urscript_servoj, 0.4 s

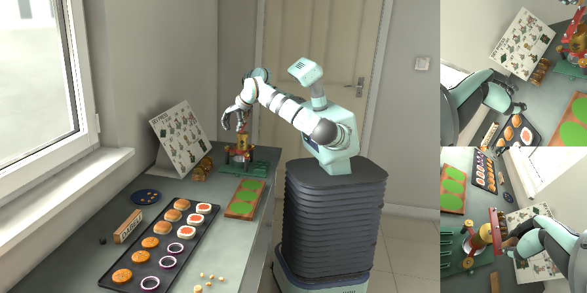R joints 116 71 -53 130 126 -108 103, 432 -100 1057, 0 0 -100, 94 34 0, 13, tips 14 24 104, 19 50 105, 3 51 105. L joints 115 80 -65 97 136 -88 29, 552 196 1090, 0 -1 -100, -70 71 -1, 29, tips 13 -18 105, 18 -60 106, 3 -61 105. Torso joints 129. Base. Camera 830 1514 1531, -16 -92 -36, -99 17 1
servoj([2.0248, 1.2452, -0.9236, 2.2612, 2.2027, -1.8863, 1.7985]) # right
rq_move(213) # right
set_thumb([0.014, 0.024, 0.104]) # right
set_index([0.019, 0.050, 0.105]) # right
set_middle([0.003, 0.051, 0.105]) # right
servoj([2.0153, 1.4047, -1.1258, 1.6983, 2.3790, -1.5307, 0.5071]) # left
rq_move(162) # left
set_thumb([0.013, -0.018, 0.105]) # left
set_index([0.018, -0.060, 0.106]) # left
set_middle([0.003, -0.061, 0.105]) # left
set_torso([0.129])
set_base([0.000, 0.000, 0.0000])

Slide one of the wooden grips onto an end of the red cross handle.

servoj([2.0097, 1.2483, -0.9247, 2.2761, 2.1854, -1.8762, 1.8002]) # right
rq_move(255) # right
set_thumb([0.015, 0.039, 0.099]) # right
set_index([0.018, 0.040, 0.102]) # right
set_middle([0.004, 0.046, 0.103]) # right
set_middle([0.003, -0.060, 0.105]) # left
set_base([0.000, 0.000, 0.0003])
